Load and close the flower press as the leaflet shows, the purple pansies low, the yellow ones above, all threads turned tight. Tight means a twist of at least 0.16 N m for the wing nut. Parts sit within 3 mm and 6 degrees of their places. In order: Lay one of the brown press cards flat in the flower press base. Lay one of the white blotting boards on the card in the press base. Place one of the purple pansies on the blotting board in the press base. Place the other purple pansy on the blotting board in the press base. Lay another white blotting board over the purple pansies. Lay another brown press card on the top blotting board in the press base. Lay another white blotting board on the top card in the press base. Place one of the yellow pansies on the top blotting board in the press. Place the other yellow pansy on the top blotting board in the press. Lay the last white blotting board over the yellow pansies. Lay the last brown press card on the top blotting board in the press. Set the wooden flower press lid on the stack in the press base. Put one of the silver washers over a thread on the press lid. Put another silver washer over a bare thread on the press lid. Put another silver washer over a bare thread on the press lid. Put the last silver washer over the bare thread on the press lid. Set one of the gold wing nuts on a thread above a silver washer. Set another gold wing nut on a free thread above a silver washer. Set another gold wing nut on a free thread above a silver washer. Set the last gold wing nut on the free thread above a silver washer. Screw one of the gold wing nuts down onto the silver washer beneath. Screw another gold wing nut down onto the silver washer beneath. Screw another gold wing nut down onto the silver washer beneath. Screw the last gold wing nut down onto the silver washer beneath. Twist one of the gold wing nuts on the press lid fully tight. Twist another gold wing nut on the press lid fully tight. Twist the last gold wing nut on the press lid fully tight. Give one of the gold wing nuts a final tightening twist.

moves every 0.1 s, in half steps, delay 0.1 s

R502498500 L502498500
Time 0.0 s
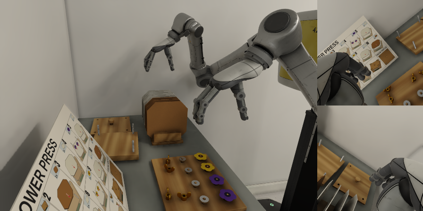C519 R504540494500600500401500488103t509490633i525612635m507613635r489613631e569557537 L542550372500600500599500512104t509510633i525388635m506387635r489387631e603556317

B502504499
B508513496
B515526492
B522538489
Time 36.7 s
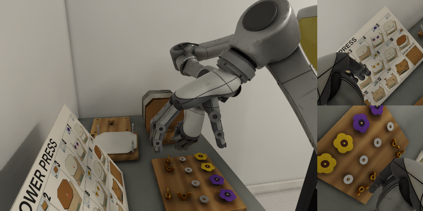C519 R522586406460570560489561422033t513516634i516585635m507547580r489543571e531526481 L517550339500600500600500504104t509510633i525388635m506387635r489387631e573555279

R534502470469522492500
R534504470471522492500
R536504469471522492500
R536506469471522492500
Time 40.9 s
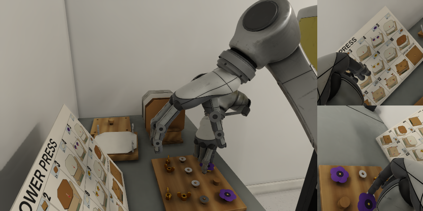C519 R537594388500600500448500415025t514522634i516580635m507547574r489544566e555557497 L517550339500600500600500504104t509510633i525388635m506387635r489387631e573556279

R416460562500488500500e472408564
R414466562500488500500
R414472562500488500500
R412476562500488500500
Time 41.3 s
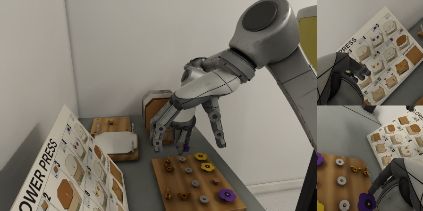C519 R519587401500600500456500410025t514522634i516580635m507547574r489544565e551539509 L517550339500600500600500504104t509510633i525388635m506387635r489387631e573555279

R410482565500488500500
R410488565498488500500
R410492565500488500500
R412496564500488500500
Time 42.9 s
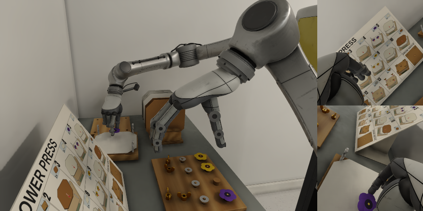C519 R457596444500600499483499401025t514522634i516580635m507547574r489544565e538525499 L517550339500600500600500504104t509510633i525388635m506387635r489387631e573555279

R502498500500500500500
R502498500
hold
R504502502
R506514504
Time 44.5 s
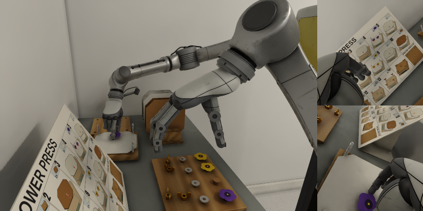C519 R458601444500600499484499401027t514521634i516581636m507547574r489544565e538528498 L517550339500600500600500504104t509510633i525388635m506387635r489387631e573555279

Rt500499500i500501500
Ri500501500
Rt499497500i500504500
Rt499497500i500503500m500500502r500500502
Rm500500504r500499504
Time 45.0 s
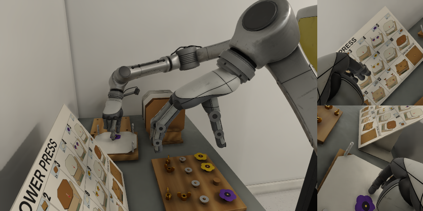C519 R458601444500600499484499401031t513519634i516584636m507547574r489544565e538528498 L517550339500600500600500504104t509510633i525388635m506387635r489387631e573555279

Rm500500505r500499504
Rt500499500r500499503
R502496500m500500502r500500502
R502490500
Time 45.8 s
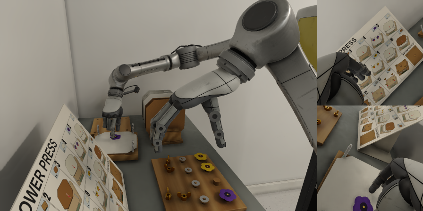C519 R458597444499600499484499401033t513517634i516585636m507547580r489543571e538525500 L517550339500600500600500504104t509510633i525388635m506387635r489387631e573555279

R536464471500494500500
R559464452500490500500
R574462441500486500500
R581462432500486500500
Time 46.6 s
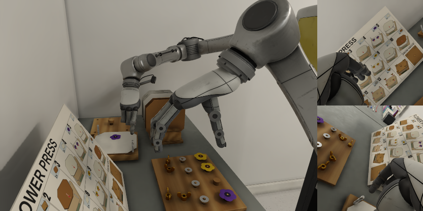C519 R484583422499600500501500400033t513517634i516585636m507547580r489543571e542518509 L517550339500600500600500504104t509510633i525388635m506387635r489387631e573556279

R587482428500484500500
R589486427500484500500
R587490428500486498500
R587496428500486498500
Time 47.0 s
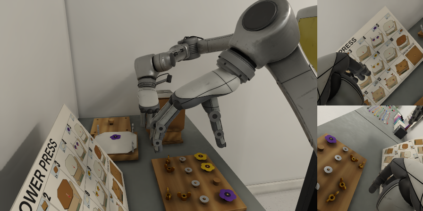C519 R501580407499600500512500401033t513517634i516585636m507547580r489543571e540518506 L517550339500600500600500504104t509510633i525388635m506387635r489387631e573556279

R587500428498484498500
R589504425498484500500e481516457
R587508428500484500500
R587514428500484500500
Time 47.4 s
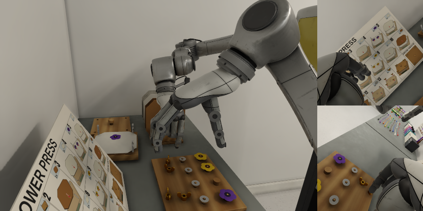C519 R519580391499600500523500403033t513517634i516585636m507547580r489543571e536521497 L517550339500600500600500504104t509510633i525388635m506387635r489387631e573555279

R585520430498486498500
R583528432498486498500
R583536432500484500500
R578540436500486500500
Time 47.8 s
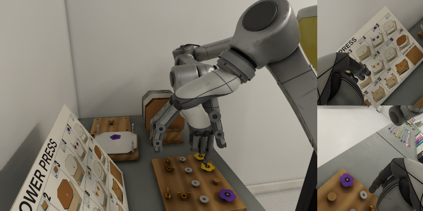C519 R537586376500600500533500406033t513517634i516585636m507547580r489543571e533530484 L517550339500600500600500504104t509510633i525388635m506387635r489387631e573555279

R568538445498488500500
R555530458498490500500
R540522471498492500500
R523512484
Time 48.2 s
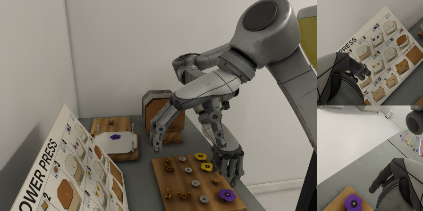C519 R550593365500600500541500409033t513517634i516585636m507547580r489544571e534537473 L517550339500600500600500504104t509510633i525388635m506387635r489387631e573555279

R512504495500498500500
hold
R500498502
hold
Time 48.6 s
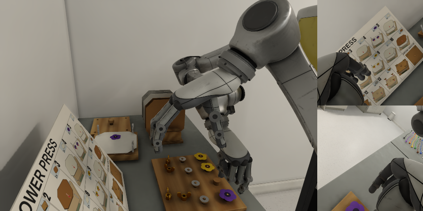C519 R552594363500600500542500409033t513517634i516585636m507547580r489544571e534538472 L517550339500600500600500504104t509510633i525388635m506387635r489387631e573555279

R502506504
R502520506
R502532506
R502540504
R502540502
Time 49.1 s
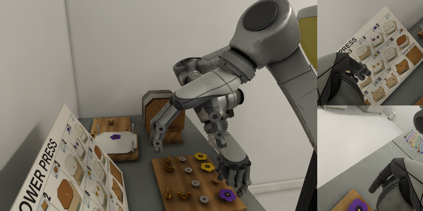C519 R552599364500600500543500409033t513517634i516585636m507547580r489544571e535542473 L517550339500600500600500504104t509510633i525388635m506387635r489387631e573555279

R502534502
R502522502
hold
hold
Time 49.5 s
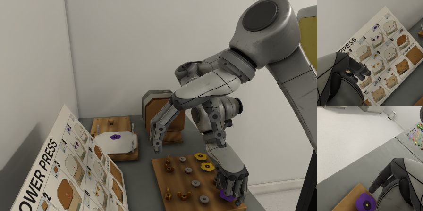C519 R552606364500600500542500409033t513517634i516585636m507547580r489544571e537545472 L517550339500600500600500504104t509510633i525388635m506387635r489387631e573555279

hold
R502498502t500503500i500496500
Rt501505500i500495500
Ri500495500
Rt500504500i500494500
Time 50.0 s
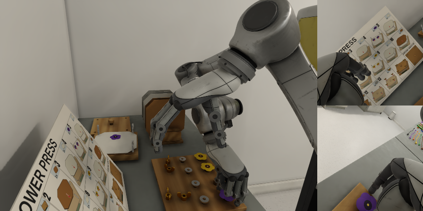C519 R552606364500600500542500409028t514520634i516581636m507547580r489544571e537545472 L517550339500600500600500504104t509510633i525388635m506387635r489387631e573555279

Rt500499500i500498500
Rt500504499i501496499m500500499r500500499
R502490502m500500497r500500497
R500474502t500506499i500495499m500500496
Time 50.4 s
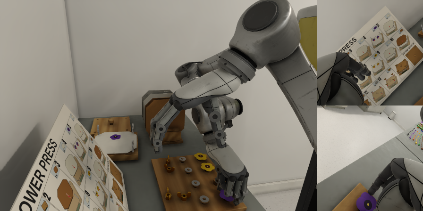C519 R552605364500600500542500409026t514521634i517579635m507547578r489544570e537544472 L517550339500600500600500504104t509510633i525388635m506387635r489387631e573555279

R487460513498506500500r500500497
R460454529498518500500t500505500m500500497r500501498
R435454547500526500500r500501498
R420456556500532500500
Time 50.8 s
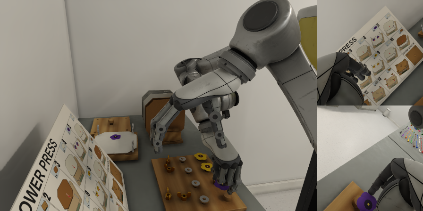C519 R544597369500600499532500405026t514521634i516579635m507547574r489544566e536539480 L517550339500600500600500504104t509510633i525388635m506387635r489387631e573556279

R414462560500536500500
R410468563500536500500
R408474563500536500500
R408480563500536502500
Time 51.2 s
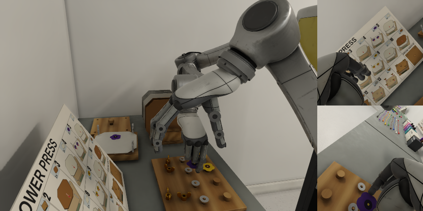C519 R525590382500600499507499400026t514521634i516579635m507547574r489545566e538534493 L517550339500600500600500504104t509510633i525388635m506387635r489387631e573556279

R408486563500536502500
R406490563500536500500
R406492563500536500500
R406494563502538502500
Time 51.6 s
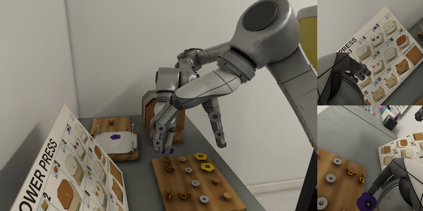C519 R505587395500600499480499402026t514521634i516579635m507547574r489545566e542531502 L517550339500600500600500504104t509510633i525388635m506387635r489387631e573556279

R408498565502538502500
R408498563500536502500
R406500563500536502500e503492510
R406500563500536502500
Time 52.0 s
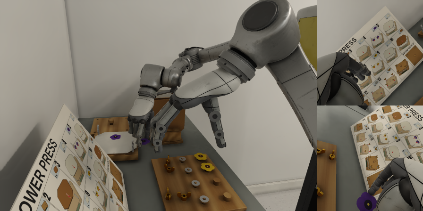C519 R485587409500600500454500411026t514521634i516579635m507547574r489545566e543529505 L517550339500600500600500504104t509510633i525388635m506387635r489387631e573556279

R408502563500538502500
R408506563500538502500
R418514556500536502500
R433524543502534502500
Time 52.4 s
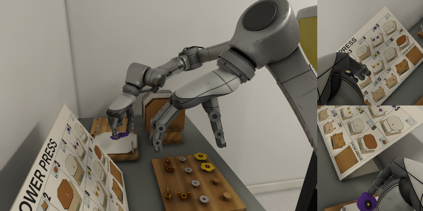C519 R465589422500600499432499426026t514521634i516579635m507547574r489545566e543530505 L517550339500600500600500504104t509510633i525388635m506387635r489387631e573556279

R458532529502528502500
R483534511500520502500
R498526500500510502500t500505499i501495500
R504514498t500505499
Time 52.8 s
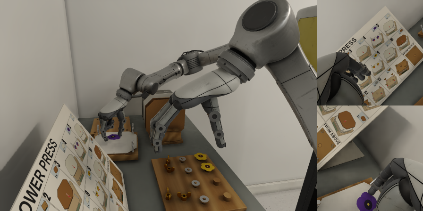C519 R459596426500600500422500438026t514521634i516579635m507547574r489545566e543535502 L517550339500600500600500504104t509510633i525388635m506387635r489387631e573556279

Rt500505499
Rt500504499
Rt500504499
Rt500505499
Rt500505499
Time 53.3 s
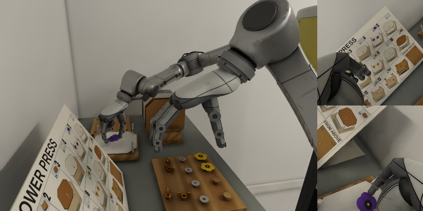C519 R459596426499600500422500438026t514521634i516579636m507547574r489545566e544535502 L517550339500600500600500504104t509510633i525388635m506387635r489387631e573556279

R504508500500502500500t500505500
R504520502
R504524502
R502520500
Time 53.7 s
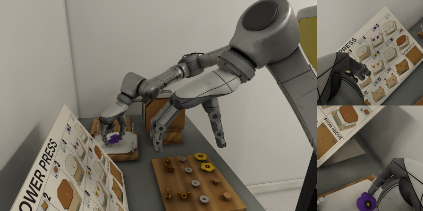C519 R459600426500600500421500438026t514521634i516579636m507547574r489545566e544537501 L517550339500600500600500504104t509510633i525388635m506387635r489387631e573556279

R502510500
hold
hold
hold
Rt500502500i500498500
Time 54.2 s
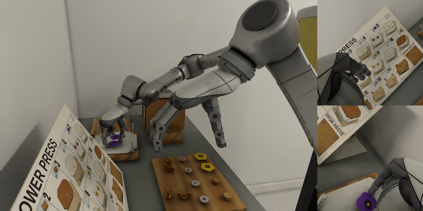C519 R459601426500600500421500438027t513520634i516579636m507547574r489545566e544538501 L517550339500600500600500504104t509510633i525388635m506387635r489387631e573556279

Rt500499500i500499500
Ri500501500
hold
Rt500499500i500501500
Ri500501500
Rt499495500i500505500
Rt499497500m500500503r500499503
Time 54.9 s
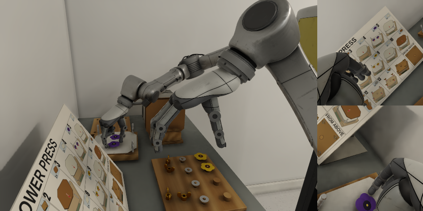C519 R459601426500600500421500438031t513518634i516582636m507547574r489545566e544538501 L517550339500600500600500504104t509510633i525388635m506387635r489387631e573556279

Rt500499500m500500505r500499504
Rr500499504
Rm500500503
hold
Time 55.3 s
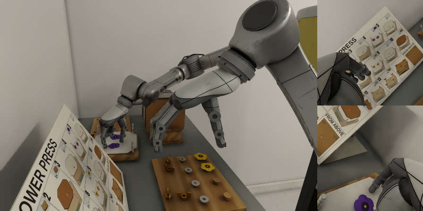C519 R459601426500600500421500438033t513516634i516585636m507547579r489543570e544538501 L517550339500600500600500504104t509510633i525388635m506387635r489387631e573556279

R502492500r500500501
R502484500
R502472500
R504464500
R504460500e492476505
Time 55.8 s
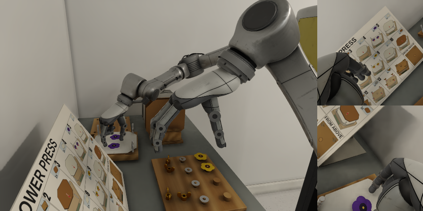C519 R459597426499600500421500438033t513516634i516585636m507547580r489543571e544536502 L517550339500600500600500504104t509510633i525388635m506387635r489387631e573556279

R502462500e492474505
R500466500
R502478502
R502488500
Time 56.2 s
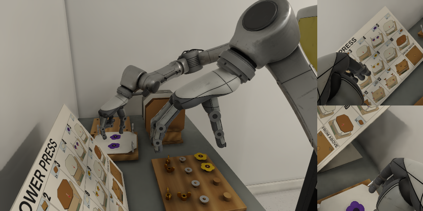C519 R459590426499600500421500438033t513516634i516585636m507547580r489543571e543532503 L517550339500600500600500504104t509510633i525388635m506387635r489387631e573556279

R502494500
hold
hold
R509490507500496498500t500503500i500495500
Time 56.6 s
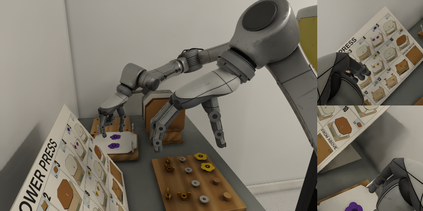C519 R459590426500600500421500438033t513516634i516585636m507547580r489543571e543531503 L517550339500600500600500504104t509510633i525388635m506387635r489387631e573555279

R515480517498490494500t501506500i500492500
R522466529495484490500t501509500i500490500
R529456538495478488500t502510500i500489500
R535450546495472484500t502510500i501489500
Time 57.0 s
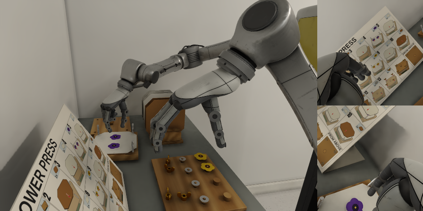C519 R464584431505600498429502430019t514525634i516574636m507547580r489543571e544525509 L517550339500600500600500504104t509510633i525388635m506387635r489387631e573555279

R540446551495470482500t502510500
R542444553493470480500t500501500i500496499
R544446553493468480500t500503499i500493498m500500498r500500498
R544448553493468480500t500501500i500498500m500500501r500501500
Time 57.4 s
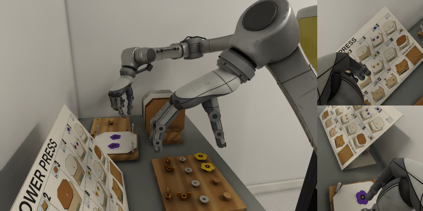C519 R473573442518598496446507416007t516532634i517565635m507547579r489543571e547516516 L517550339500600500600500504104t509510633i525388635m506387635r489387631e573556279

R546452553492468478500i500501500r500500501
R548454555492468478500t500504499i500498499m499500500r500500499
R548456557495468480500t500501500i499500500m499500500r500500501
R548460561495468480500t500501500i500501500r500500501
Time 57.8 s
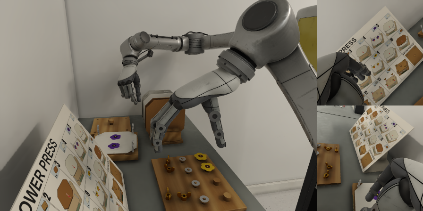C519 R483563453532595497468508406003t516536634i517563635m506547580r489543570e550511520 L517550339500600500600500504104t509510633i525388635m506387635r489387631e573555279

R550466561494468478500t500503500i500499500m500500498r500500499
R550470561492468478500t500504499m501500497r500500497
R550474561493468480500t500503499m501500496r500500497
R553482562495468480500t500499501i500502501m500500502r500500502e498492500
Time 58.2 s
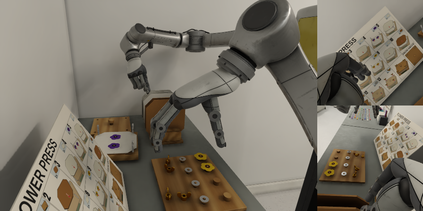C519 R493557466544590501491505401000t517539633i517562635m507547577r489544569e551509523 L517550339500600500600500504104t509510633i525388635m506387635r489387631e573555279

R554488560495468480500m500500502
R550496557495470482500m500500502
R544502549497474484500m500500501
R533504536499482486500
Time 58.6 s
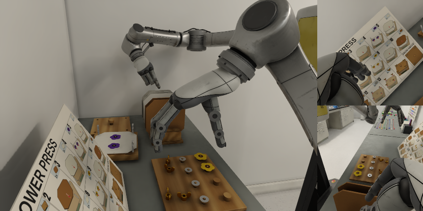C519 R504556478553584507512501401002t516537635i517564636m507547579r489544572e553509524 L517550339500600500600500504104t509510633i525388635m506387635r489387631e573555279

R522502523499488490500
hold
R504498502
R504498500
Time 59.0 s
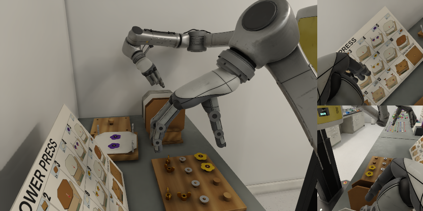C519 R506556481556582510517500402002t516537635i517564636m507547580r489544572e553509524 L517550339500600500600500504104t509510633i525388635m506387635r489387631e573555279

hold
R502502500
R502514498
R502528498
R502540498
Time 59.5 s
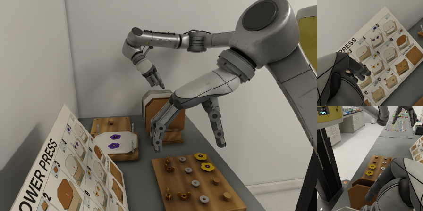C519 R506559481556582510517500402002t516537635i517564636m507547580r489544572e553511524 L517550339500600500600500504104t509510633i525388635m506387635r489387631e573555279

R504546498
R504540498
R502530498
R502516500
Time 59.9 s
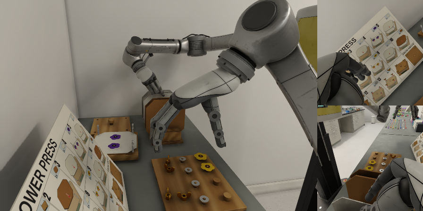C519 R506568481557582510517500402002t516537635i517564636m507547580r489544572e553516523 L517550339500600500600500504104t509510633i525388635m506387635r489387631e573555279

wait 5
R502498498
hold
R504496498
R504496498
